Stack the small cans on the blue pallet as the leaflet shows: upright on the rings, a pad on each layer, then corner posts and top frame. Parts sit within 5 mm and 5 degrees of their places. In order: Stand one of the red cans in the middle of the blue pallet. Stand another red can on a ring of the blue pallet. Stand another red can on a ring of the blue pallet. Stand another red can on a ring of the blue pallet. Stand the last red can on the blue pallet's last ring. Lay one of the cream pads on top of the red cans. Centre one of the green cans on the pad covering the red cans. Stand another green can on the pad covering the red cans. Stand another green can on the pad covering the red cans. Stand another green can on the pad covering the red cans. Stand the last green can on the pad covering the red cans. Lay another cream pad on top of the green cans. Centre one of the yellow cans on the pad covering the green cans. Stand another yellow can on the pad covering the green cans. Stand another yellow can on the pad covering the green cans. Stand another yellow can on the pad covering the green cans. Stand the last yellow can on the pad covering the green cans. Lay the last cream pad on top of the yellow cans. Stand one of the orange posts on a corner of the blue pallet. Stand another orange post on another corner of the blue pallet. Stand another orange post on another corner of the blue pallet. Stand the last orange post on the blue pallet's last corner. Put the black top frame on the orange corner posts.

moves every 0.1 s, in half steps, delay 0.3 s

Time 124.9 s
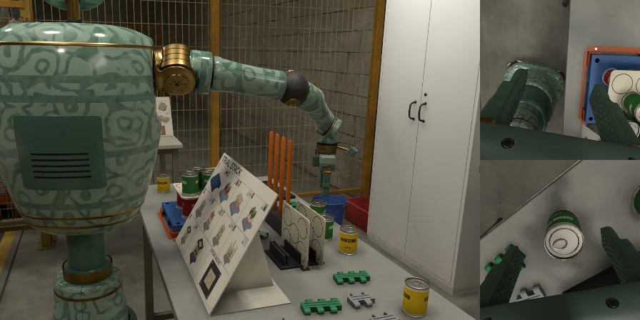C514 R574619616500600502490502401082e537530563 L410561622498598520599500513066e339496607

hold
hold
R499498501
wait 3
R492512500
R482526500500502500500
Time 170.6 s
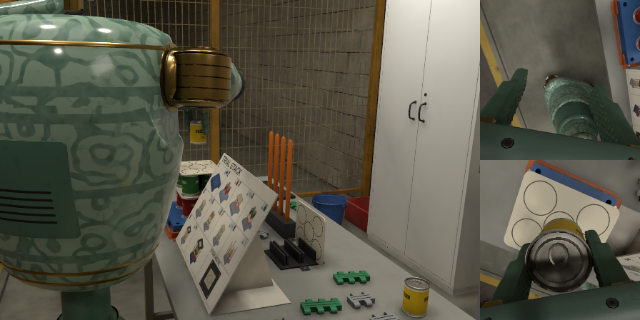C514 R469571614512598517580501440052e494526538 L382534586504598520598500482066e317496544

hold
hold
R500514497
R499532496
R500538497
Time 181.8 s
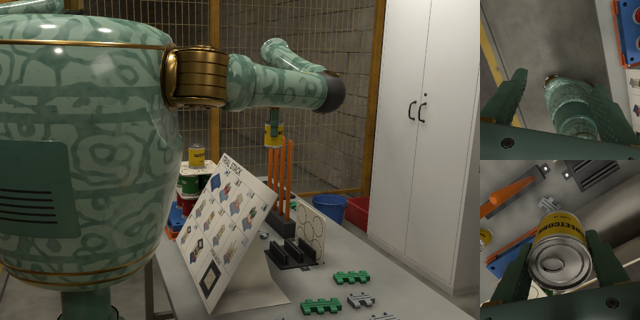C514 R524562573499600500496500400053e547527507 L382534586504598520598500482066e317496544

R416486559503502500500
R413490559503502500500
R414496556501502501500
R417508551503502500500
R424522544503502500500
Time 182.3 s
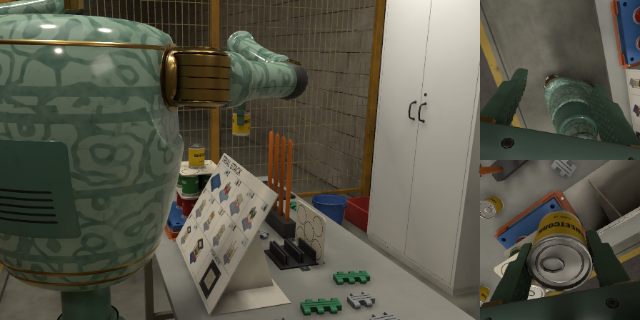C514 R501558590500600500493500400053e528522526 L382534586504598520598500482066e317496544

R445532531
R471534516
R493526504
R501512499
hold
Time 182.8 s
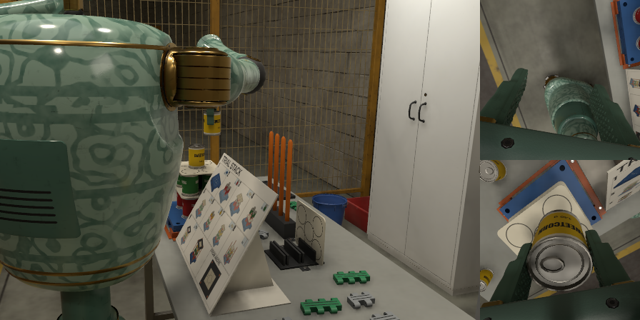C514 R480561603500600500491500400053e505521536 L382534586504598520598500482066e317496544

hold
hold
hold
hold
hold
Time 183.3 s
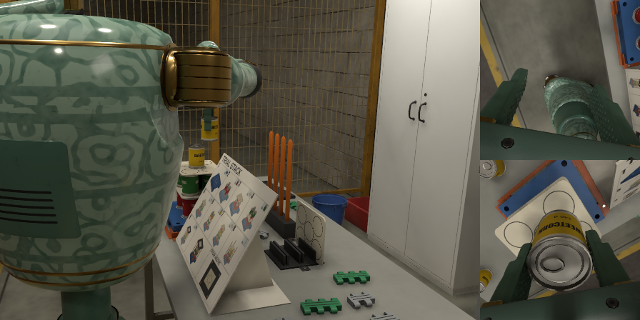C514 R478565604499600501491501400053e504523537 L382534586504598520598500482066e317496544

R501500499
hold
hold
hold
R501510499
R503526500
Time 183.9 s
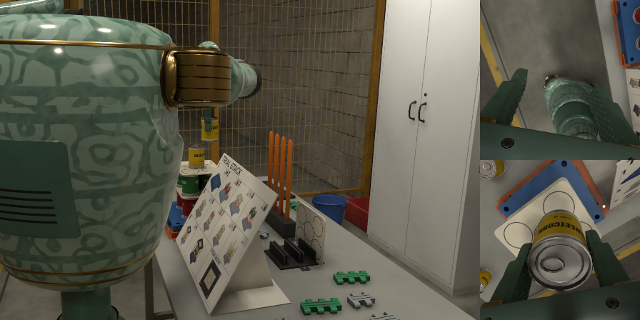C514 R479565604499600501491501400053e504523537 L382534586504598520598500482066e317496544

R501546501
R500556500
R501552499
R501542499
R500534500
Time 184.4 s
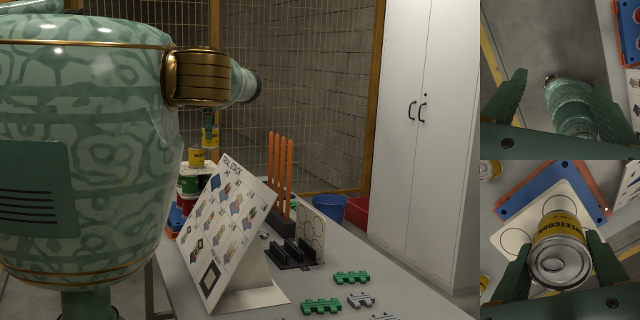C514 R479573604499600501491501400053e504527536 L382534586504598520598500482066e317496544

R499532499
R500530497
R500528497
R500520500
R500514500
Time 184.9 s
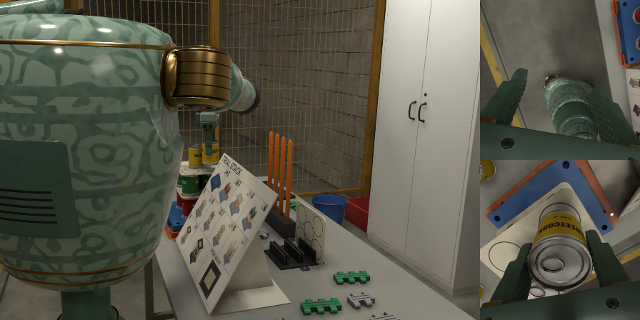C514 R479585605499600501491501400053e503533535 L382534586504598520598500482066e317496544

hold
hold
hold
R499500499500502500514
hold
R499500499500500500500
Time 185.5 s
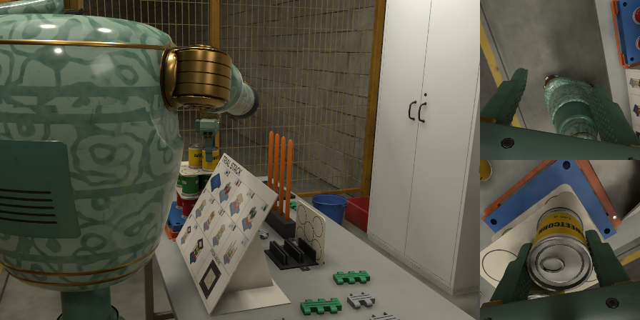C514 R479589605499600501491501400053e503536535 L382534586504598520598500482066e317496544

hold
R501496499
R501478499
R501456499
R500432497
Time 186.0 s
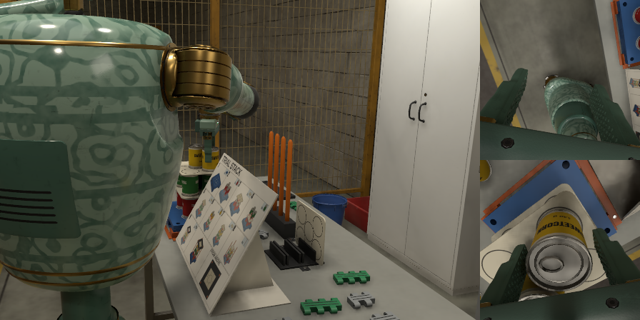C514 R479589605499600501491501400067e503536535 L382534586504598520598500482066e317496544

R507418493499502499500
R525428474497504497500
R546444453496506496500
R564462437496508496500
R576476426496510496516
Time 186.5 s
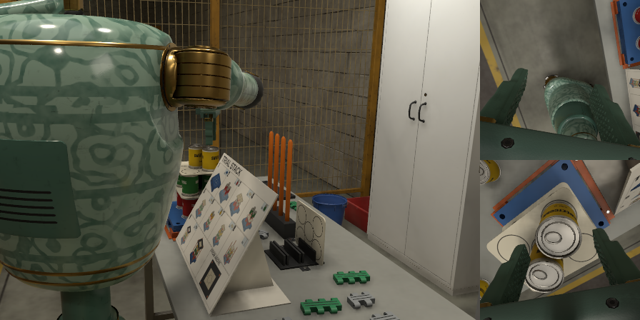C514 R481573603500600501490501401067e505530536 L382534586504598520598500482066e317496544

R579488420495510494500
R578494419493512493500
R576498418492512494500
R576504418492512494500
R576508418493512493500
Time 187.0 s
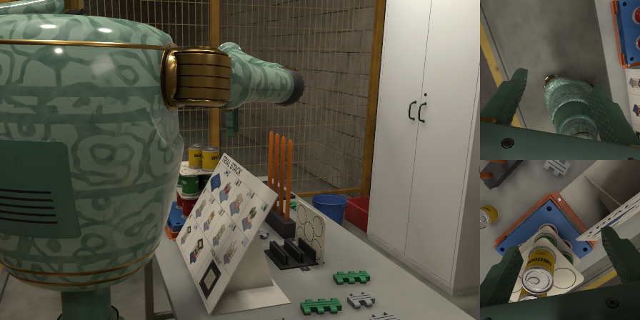C514 R500566585505600498481500402083e528526525 L383534586504598520598500482066e317496544

R576508418493512493500
R576512418493512493500
R576514418493512493500
R574516417492514494500
R572516416493514493500
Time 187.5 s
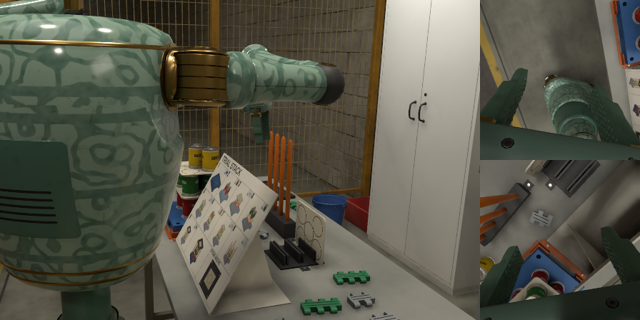C514 R521567563512599493470497405083e548523506 L382534586504598520598500482066e317496544

R572518416493514493500
R574520417493514493500
R574522417493514493500
R571522417492514491500
R571524417493514490500
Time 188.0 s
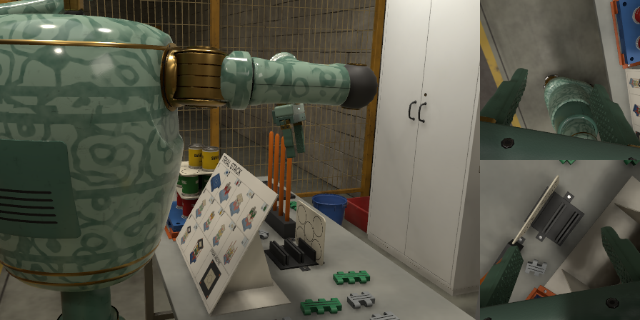C514 R541572540517598487458495410083e559522483 L382534586504598520598500482066e317496544

R569524419495512491500
R568524417495512491500
R568526417495514491500
R568526417495514491500
R566526418495514491500
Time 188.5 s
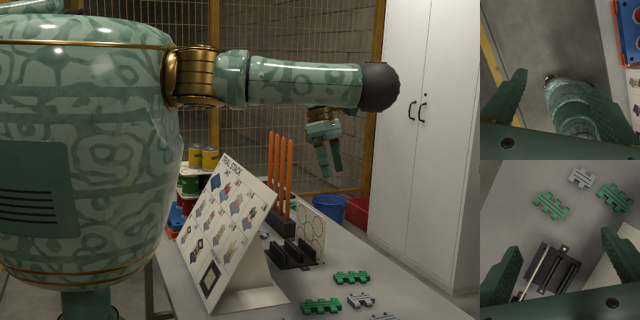C514 R561579518523595479446494416083e562521460 L382534586504598520598500482066e317496544

R565528420495514491500
R566530418495512491500
R564532418496512493500
R564532418496512493500
R564532418495512491500
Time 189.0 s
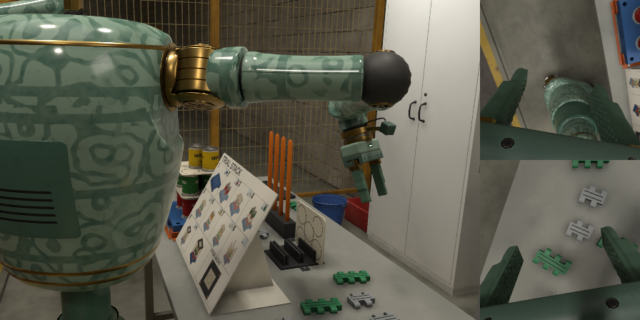C514 R581587495527592471435495424083e560516443 L382534586504598520598500482066e317496544

R562534420495512491500
R561536421496512493500e495502486
R562538420496510493500e495508486
R561538421498510491500e499506496
R559540422498510491500
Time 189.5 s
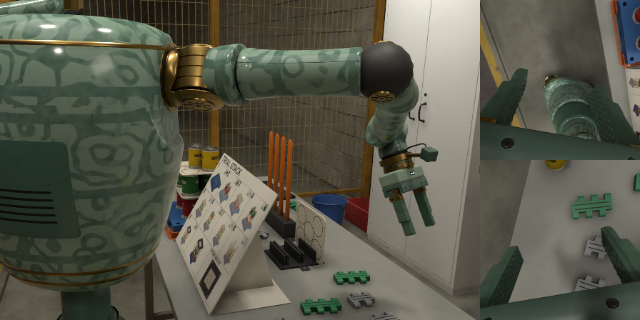C514 R599597473529588464426497433083e557513435 L382534586504598520598500482066e317496544

R559544422496510493500
R556548425497510494500
R550550430497508494500
R544550439497506494500
R529542460
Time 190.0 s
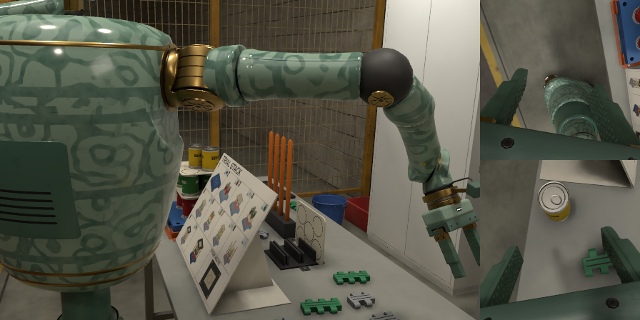C514 R616609451531585457419500441083e558515436 L382534586504598520598500482066e317496544

R514532482
R504518496
hold
hold
hold
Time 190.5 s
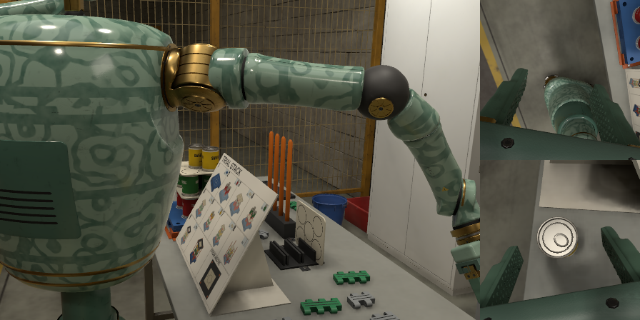C514 R625620439532583455417501444083e560522445 L383534586504598520598500482066e317496544

hold
R497500500
R496500501
hold
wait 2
R508508490
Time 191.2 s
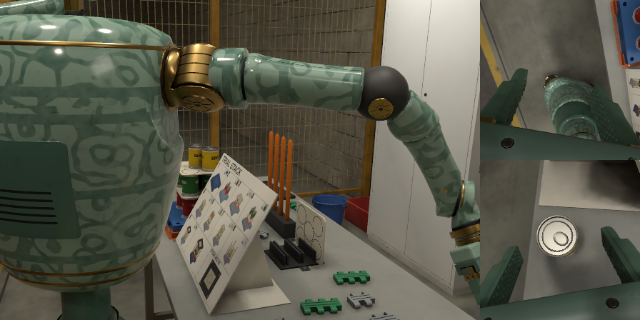C514 R625621439532583455417501444083e560522445 L382534586504598520598500482066e317496544

R518520481
R522530480
R521538481
R512538489
R503536497
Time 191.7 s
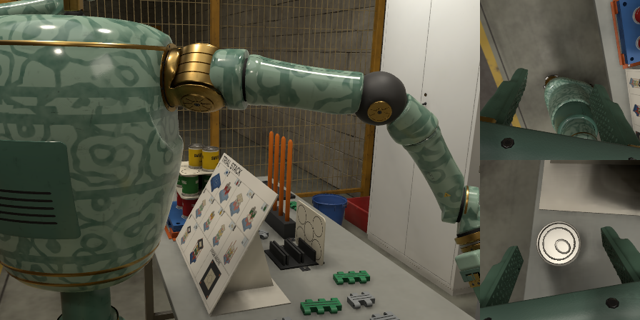C514 R627624436532583455417501444083e561525448 L382534586504598520598500482066e317496544

R500534500501500499500
R500530500
R500522500
R500516500
hold
